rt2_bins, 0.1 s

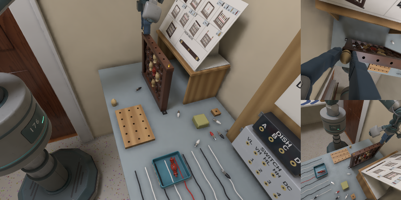R 632 398 292, 0 0 -100, 22 -98 0, 26. Camera 591 -421 690, 6 67 -74, 100 -6 4

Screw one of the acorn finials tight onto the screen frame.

0 126 128 128 128 127 90 255
